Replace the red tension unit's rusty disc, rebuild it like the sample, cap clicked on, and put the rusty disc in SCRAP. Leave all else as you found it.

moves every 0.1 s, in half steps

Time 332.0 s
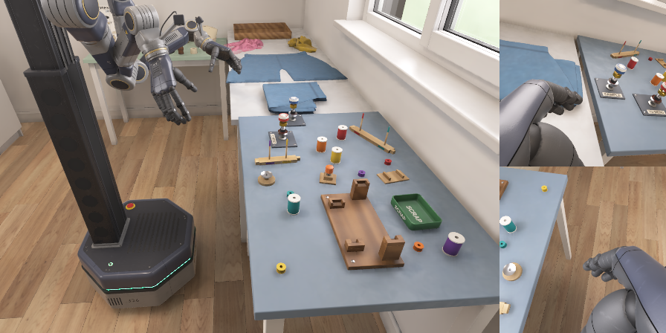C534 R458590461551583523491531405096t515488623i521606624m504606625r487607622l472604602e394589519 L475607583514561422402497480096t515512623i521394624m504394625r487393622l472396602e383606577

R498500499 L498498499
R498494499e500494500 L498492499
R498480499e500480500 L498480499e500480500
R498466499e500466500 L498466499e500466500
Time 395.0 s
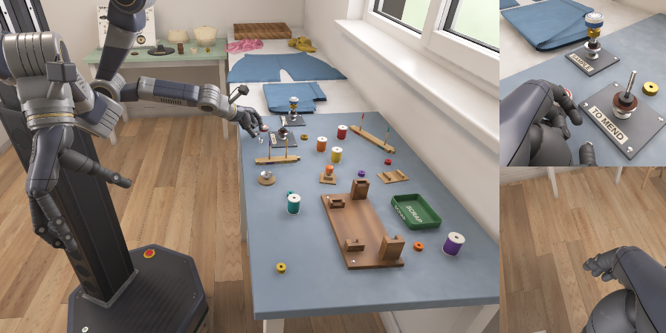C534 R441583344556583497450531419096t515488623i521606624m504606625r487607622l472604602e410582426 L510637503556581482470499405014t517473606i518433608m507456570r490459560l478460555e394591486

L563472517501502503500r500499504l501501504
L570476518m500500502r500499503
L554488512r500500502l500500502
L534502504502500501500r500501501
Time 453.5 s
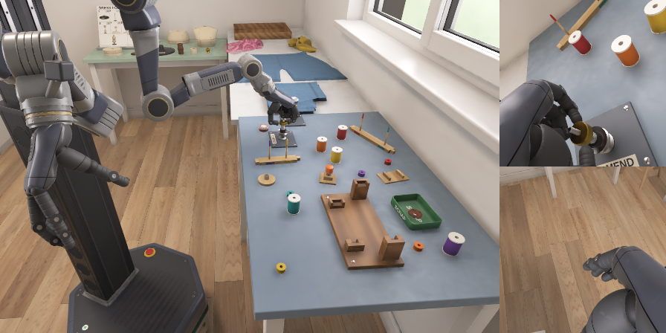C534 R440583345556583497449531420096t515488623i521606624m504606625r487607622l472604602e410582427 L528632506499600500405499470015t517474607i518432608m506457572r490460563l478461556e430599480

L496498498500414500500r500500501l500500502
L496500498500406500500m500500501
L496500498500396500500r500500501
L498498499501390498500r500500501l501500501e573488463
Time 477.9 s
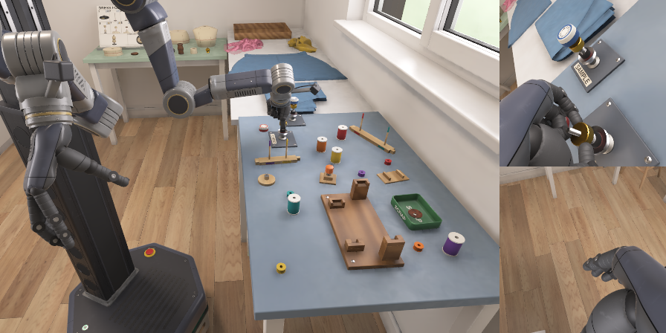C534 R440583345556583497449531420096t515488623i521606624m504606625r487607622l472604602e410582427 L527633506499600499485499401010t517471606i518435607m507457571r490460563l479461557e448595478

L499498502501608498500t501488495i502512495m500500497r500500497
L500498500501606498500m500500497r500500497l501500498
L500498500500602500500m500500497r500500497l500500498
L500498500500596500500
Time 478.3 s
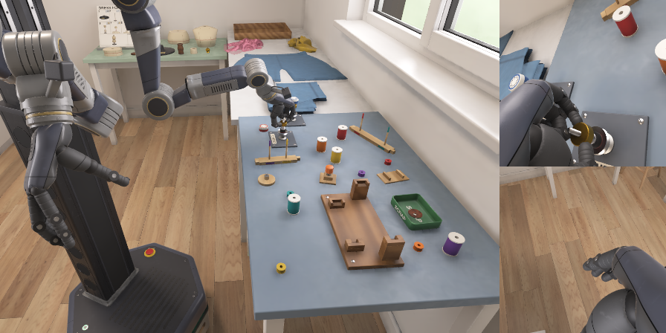C534 R440583345556583497449531420096t515488623i521606624m504606625r487607622l472604602e410582427 L528633506499600500419499441010t517471606i518436608m507457568r490460560l479461554e431598482

L500498500501590498500m500500497r500499497l500499498
L501498498501588498500
L499498497500586500500m500500497l500499498
L499498497500588500500
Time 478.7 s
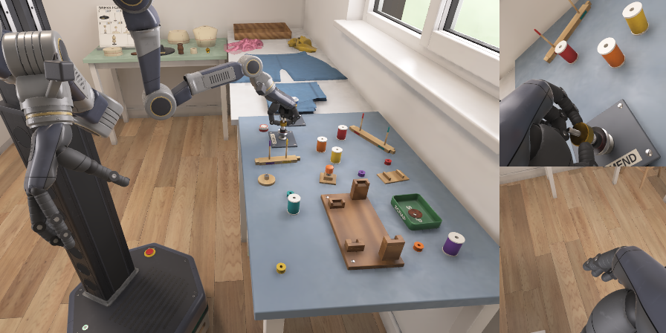C534 R440583345556583497449531420096t515488623i521606624m504606625r487607622l472604602e410582427 L528633506500600500400500503009t517471607i518436608m507457564r490460558l479460552e431599482

L499498497500596500500m500499498r500499499l500499499
L500498496500604500500
L500498496500610500500e587480545
L500498496500612500500m500499499r499499499
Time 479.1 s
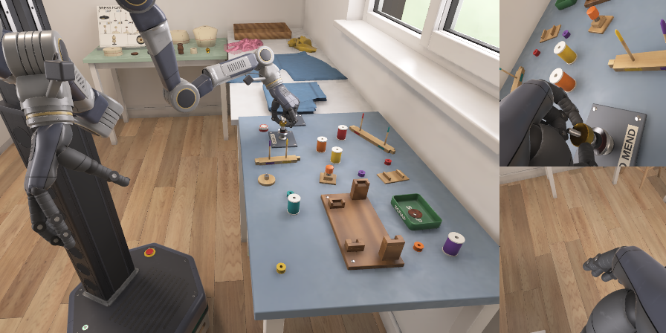C534 R440583345556583497449531420096t515488623i521606624m504606625r487607622l472604602e410582427 L529633506500600500432500573010t517471606i518436608m507456563r490459557l479459551e447596488

L498498495500610500500
L498498495500608500500
L497498496500610500500
L497498496502608501500
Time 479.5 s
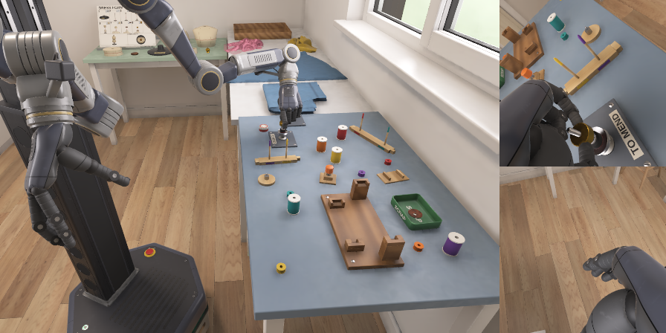C534 R440583345556583497449531420096t515488623i521606624m504606625r487607622l472604602e410582427 L529633505500600499508501600010t518471606i518436608m507455562r490458556l478459551e465587499

L496496498502572501500
L496496498
L496496498501504498500
hold
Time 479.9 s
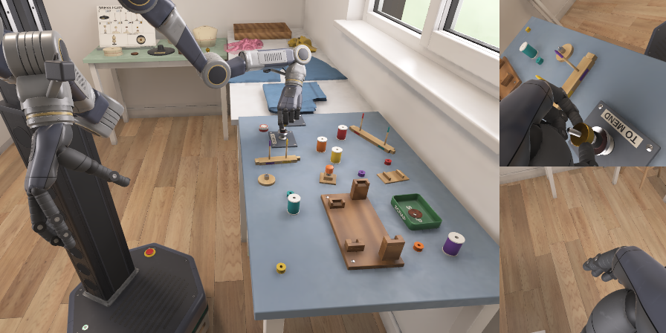C534 R440583345556583497449531420096t515488623i521606624m504606625r487607622l472604602e410582427 L529633505500600499530501595010t518471607i518436608m507455562r490458556l478459551e470582502

Lt500490496i502510495r500499499l500499500
Lt500496498i501504498l500499500
L496498498502494501500t500501500i500499500r500501500l500501500
L498498499502460501500t500502500i500498500r500501500l500501500
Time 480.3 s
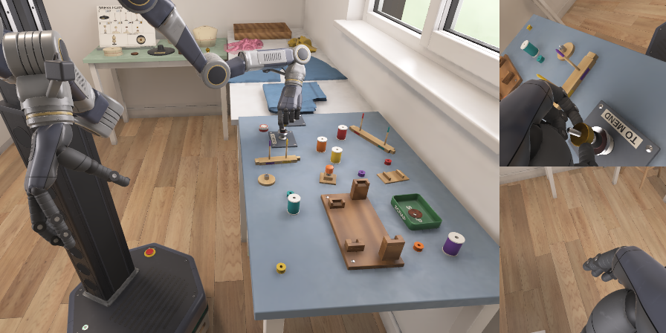C534 R440583345556583497449531420096t515488623i521606624m504606625r487607622l472604602e410582427 L529633505500600500524500597012t517472607i518435608m507455562r490458556l478459551e470582502

L498498499500418500500t500503500i500497500
L496498500500396500500
L496498500501390498500
L497498501501390498500
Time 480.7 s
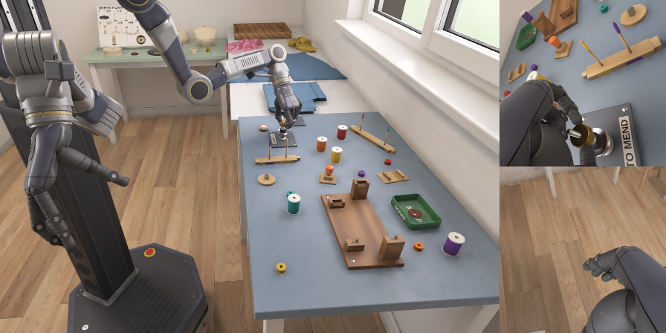C534 R440583345556583497449531420096t515488623i521606624m504606625r487607622l472604602e410582427 L529633505500600500449500586016t517474607i518432608m507455562r490459556l478459551e456592494

L497500501500390500500m500501502r500500502l501500501
L497500501500390500500m500501503
L497498501500390500500m500501506r500501504l501502503
L496498500500398500500m500500506r500502503l500501505
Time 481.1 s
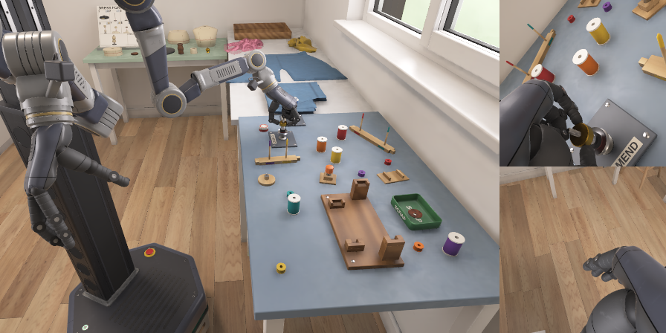C534 R440583345556583497449531420096t515488623i521606624m504606625r487607622l472604602e410582427 L528633506499600500402499521015t517474607i518432608m507456567r490459559l479460553e437598484

L496498500501408498500t500499500m500500506r500501506l500501503
L496498498501412498500m500500505l500500502
L499500497500412500500l501500502
L499500497500412500500r500500502
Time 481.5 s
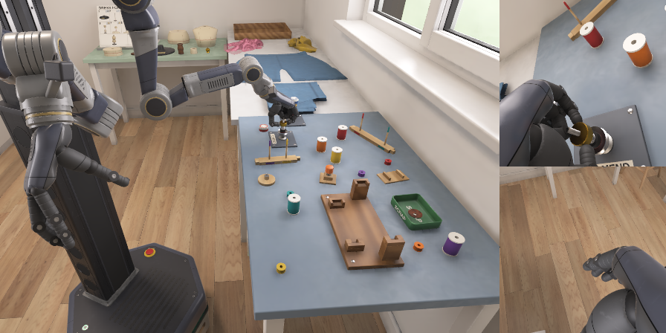C534 R440583345556583497449531420096t515488623i521606624m504606625r487607622l472604602e410582427 L528633506500600500410500455014t518474607i518432608m507456573r490460564l479461557e429599482

L498498499500408500500m500500501l500500502
L496498500500402500500r500500501l500500502
L496498500500396500500
L498498499502392501500m500500501
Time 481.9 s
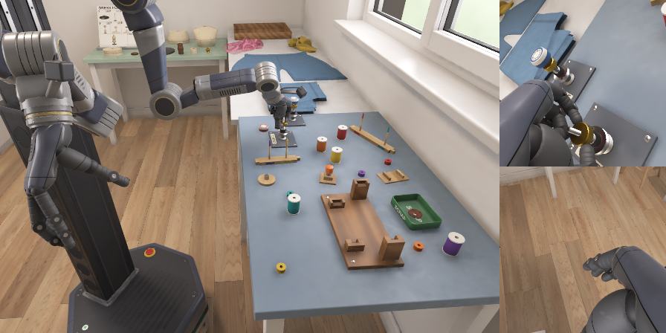C534 R440583345556583497449531420096t515488623i521606624m504606625r487607622l472604602e410582427 L528633506500600500465500406014t518473607i518432608m507456574r490460566l478461559e438598481

L498498499501390503500
L496498498499388502500
L496498498500388500500
L496498498500390500500
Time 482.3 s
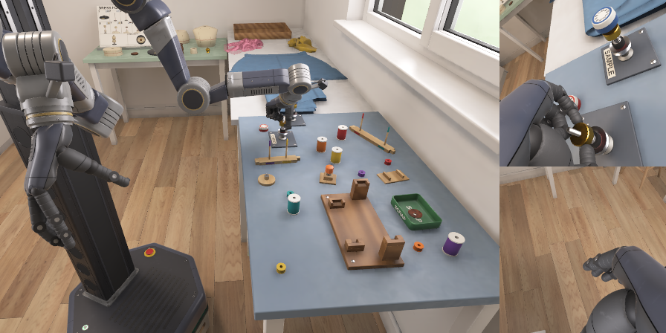C534 R440583345556583497449531420096t515488623i521606624m504606625r487607622l472604602e410582427 L528633505500600500546500411014t518473607i518432608m507456574r490460566l478461559e459591476

L497498496499420502500
L499498497499464502500
hold
hold
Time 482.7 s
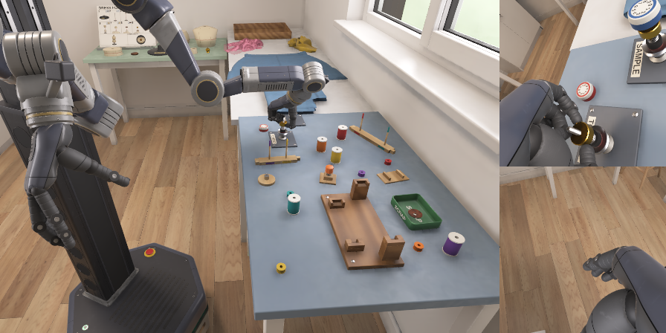C534 R440583345556583497449531420096t515488623i521606624m504606625r487607622l472604602e410582427 L528633505499600500568500427014t518474607i518432608m507456574r490460566l478461559e469585474

Lt500499500i500501500
L497498501500504500500t500495500i500505500
L497498501500516500500i500505500
L497498501498552499500t500500499i500501499
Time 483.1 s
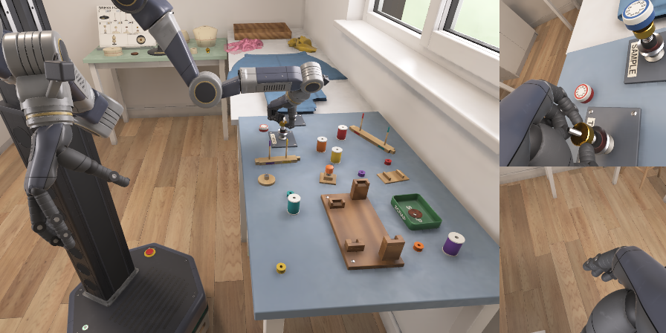C534 R440583345556583497449531420096t515488623i521606624m504606625r487607622l472604602e410582427 L528633505499600500560500420011t517472607i517435609m507456574r490460566l478461559e468586474

L497500501498588499500t500497497i501504497m500500499
L497500501501606498500t501492496i502509495m500500497r500500497l501500498
L497498501501610498500t501488495i502511495
L499498502500610500500t501489496m500500497r500500497l501500497
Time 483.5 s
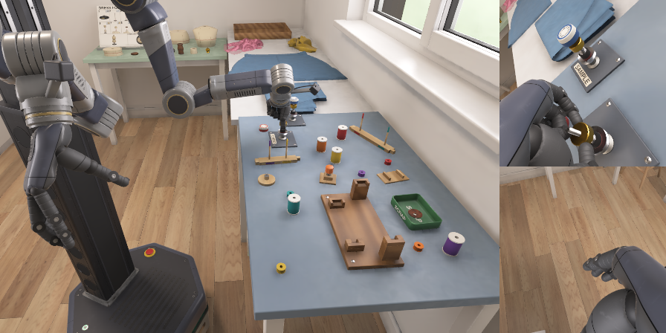C534 R440583345556583497449531420096t515488623i521606624m504606625r487607622l472604602e410582427 L527633506500600500485500401011t518471606i518435607m507456572r490460563l479460557e448596478

L499498502500608500500t501488495i502511495m500500497r500500497
L500498500500604500500m500500497r500500497l500500498
L500498500501600498500m500500497r500500497l500500498
L500498500501596498500
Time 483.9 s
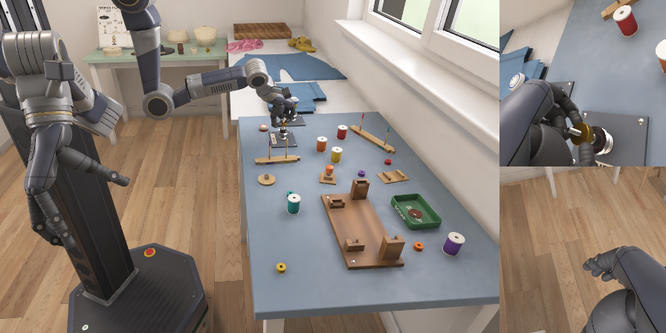C534 R440583345556583497449531420096t515488623i521606624m504606625r487607622l472604602e410582427 L528633506500600500420499441010t518471606i518435607m507456568r490460560l479460555e431599482

L500498500501592498500m500500497r500499497l500499498
L501498498500588500500
L501498498500588500500m500500497l500499498
L501498498501590498500
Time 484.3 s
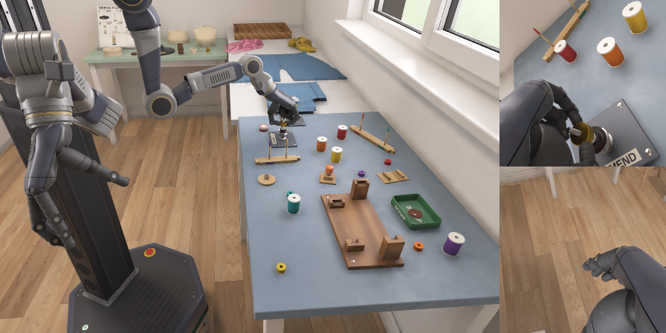C534 R440583345556583497449531420096t515488623i521606624m504606625r487607622l472604602e410582427 L528633506499600500400499503010t519471606i518435608m507456564r490460558l478459552e431599482

L500498496501596498500m500499498r500499499l500499498
L500498496500604500500
L501496498500610500500
L501496498498612499500t498489496r499499499
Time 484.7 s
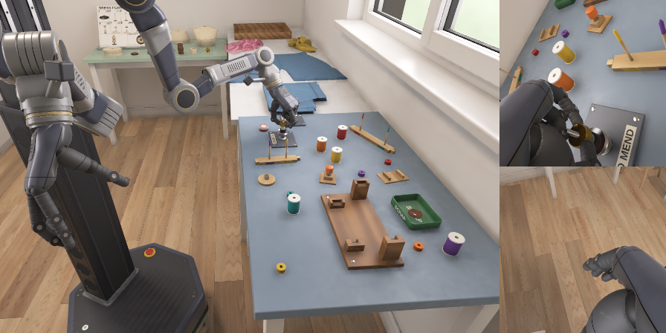C534 R440583345556583497449531420096t515488623i521606624m504606625r487607622l472604602e410582427 L528633505500600500432500573009t521470606i518437607m507455563r490459557l478458551e447596487

L501496498498610499500e586462560
L501496498500610500500
L501496498502612501500
L502496496502608501500
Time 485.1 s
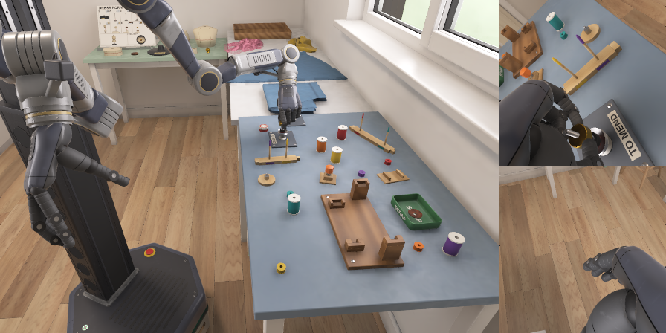C534 R440583345556583497449531420096t515488623i521606624m504606625r487607622l472604602e410582427 L528633505500600500507500600009t523470606i518437607m507455563r490458556l478458551e464587499

L501496498500574500500
hold
Lt495490495r500499500
L499496497502502501500
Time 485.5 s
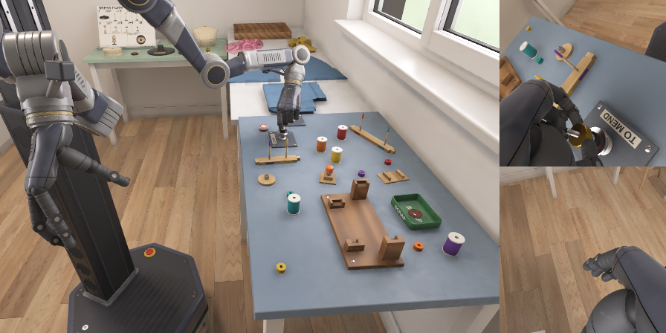C534 R440583345556583497449531420096t515488623i521606624m504606625r487607622l472604602e410582427 L528633505500600499529501596009t522470606i518437607m507455563r490458556l478458551e470582503

Lt497492496i502509496
L501496498502500501500t498496498i501504498
L501496498502494501500t500501500i500499500r500501500
L501496498502460501500t500502500i499498500
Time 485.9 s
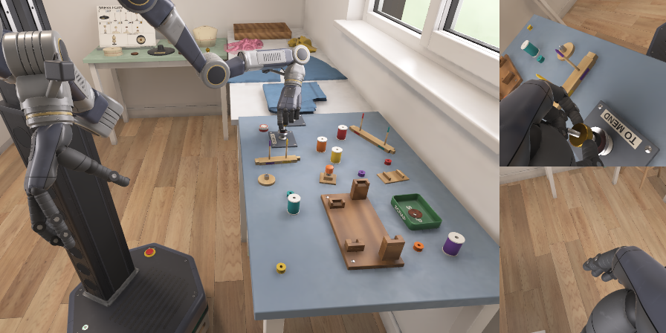C534 R440583345556583497449531420096t515488623i521606624m504606625r487607622l472604602e410582427 L529633505500600499524501597011t523471607i518435608m507455563r490458556l478458551e470582502

L501498498502418501500t499503501i499497500
L498500499502396501500
L496498500500392500500t499501500
L494498499500390500500t500501499
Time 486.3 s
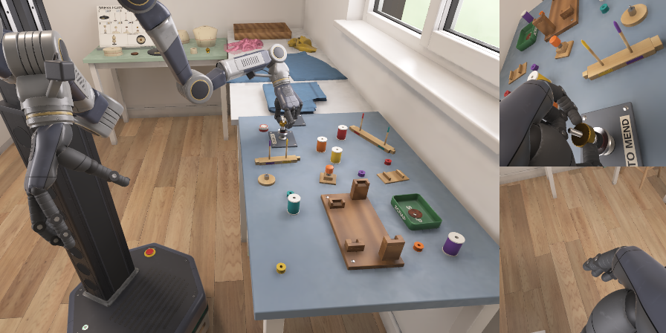C534 R440583345556583497449531420096t515488623i521606624m504606625r487607622l472604602e410582427 L529633506500600500449501586015t521474607i517433608m507455563r490458556l478458551e456592494

L494500499502390501500
L496500500502392501500t500500499
L497500501500394500500t499500500m500501502r500500502l500501501
L497498501500400500500t497500500m500501506r500500504l500501503
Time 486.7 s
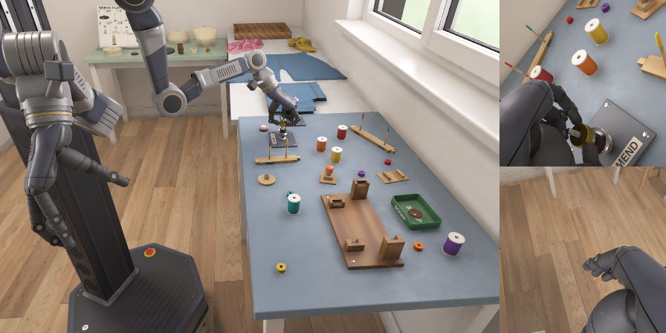C534 R440583345556583497449531420096t515488623i521606624m504606625r487607622l472604602e410582427 L528633506499600500402499522015t521474606i517433608m507456564r490458557l478459551e438598484

L496498500501408498500m500502507r500501503l501502506
L496498498501412498500t497500500m500501507r500501506
L496500498500412500500m500500505l500500502
L496500498500412500500r500500504l500500502
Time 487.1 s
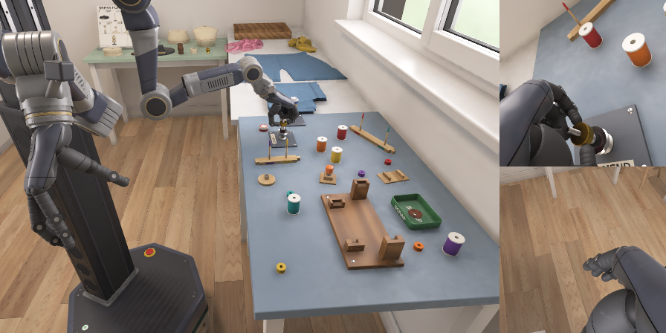C534 R440583345556583497449531420096t515488623i521606624m504606625r487607622l472604602e410582427 L528633506500600500410500457014t518474606i517433608m507457573r490460564l478460556e429599482

L496498498500408500500m500499502r500500502l501501502
L498498499500402500500r500500502l501501503
L498498499500398500500
L498498499502394501500
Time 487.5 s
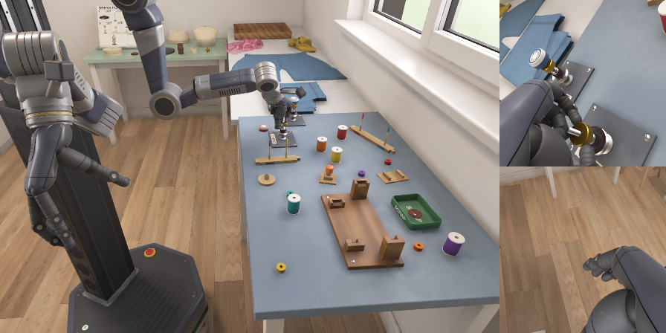C534 R440583345556583497449531420096t515488623i521606624m504606625r487607622l472604602e410582427 L528633506500600500463500407015t518474606i517433608m507456574r490460566l479461559e437598481

L496498498502390501500
L496498498500388500500
L496498498499390502500
L499498497499390502500
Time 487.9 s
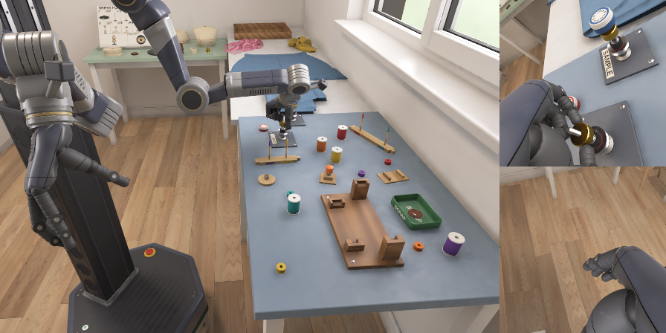C534 R440583345556583497449531420096t515488623i521606624m504606625r487607622l472604602e410582427 L528633505500600500544500410015t518474606i517433608m507456574r490460566l479461559e459591476

L499498497500414500500
L496496498500460500500
hold
hold
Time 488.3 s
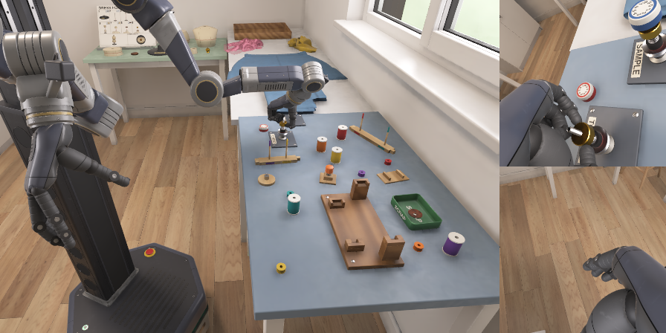C534 R440583345556583497449531420096t515488623i521606624m504606625r487607622l472604602e410582427 L527632505500600500567500426015t518474606i517432608m507456574r490460566l479461559e469586474

hold
L500500500500504500500t500495500i501505500
L500500500500514500500
L497500501500550500500i500502500
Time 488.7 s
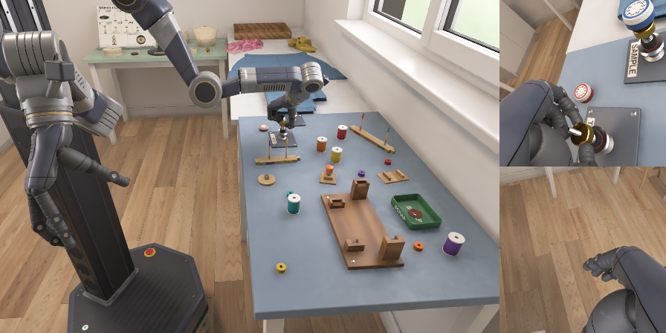C534 R440583345556583497449531420096t515488623i521606624m504606625r487607622l472604602e410582427 L528633505500600500560500420011t518471607i518435609m507456574r490460566l479461559e468586474

L496498503498588499500t500499499i500502498
L496498503498606499500t500495497i501507496m500500498r500500498l500499498
L496500500500610500500t500490495i502511495m500500497r500500497l501500497
L497498501501610498500t500489495m500500497r500500497l501500497
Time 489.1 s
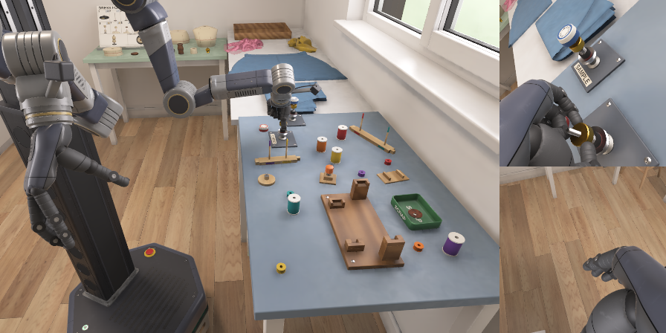C534 R440583345556583497449531420096t515488623i521606624m504606625r487607622l472604602e410582427 L528633506500600500485500401011t521472606i518435608m507456572r490460564l479461557e449595478

L499498502500610500500t498488495i502512495m500500497r500500497l501500497
L497500501500606500500m500500497r500500497
L498498499499598497500m500500497r500500497l500500498
L499498502502566496500m500500497r500500497l500500498
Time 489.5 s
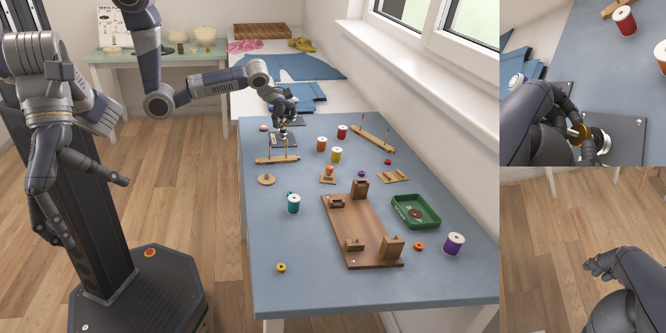C534 R440583345556583497449531420096t515488623i521606624m504606625r487607622l472604602e410582427 L528633505499600500422499437009t522470606i517436608m507456568r490460560l479461554e432598482

hold
L496496503i502512494m500500497r500499497l500499498
hold
Lt497492496i502510495m500500498
Lt498497498i501504498m500500499r500500501
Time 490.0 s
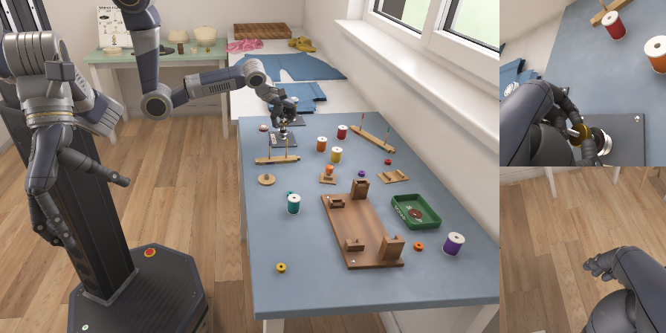C534 R440583345556583497449531420096t515488623i521606624m504606625r487607622l472604602e410582427 L528633506500600501419500442009t522470606i518436608m507456565r490459557l479460552e430599482

Lt500501500i500499500m500500501r500501501l500501501
Lt500502500i500498500
Lt499503500i500497500
L496486503t499504501i500497499
